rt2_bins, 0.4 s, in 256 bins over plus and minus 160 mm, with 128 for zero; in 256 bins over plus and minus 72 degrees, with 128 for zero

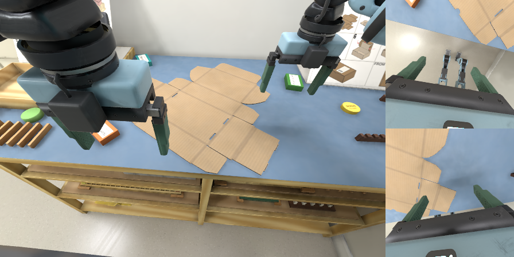R 578 -202 1019, 0 0 -100, 0 -100 0, 110. L 345 124 1064, 0 0 -100, 0 -100 0, 110. Base. Camera 205 9 1267, 66 5 -75, 8 -100 0

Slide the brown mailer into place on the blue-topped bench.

0 128 128 128 128 128 128 0 128 128 128 128 128 128 0 129 94 128
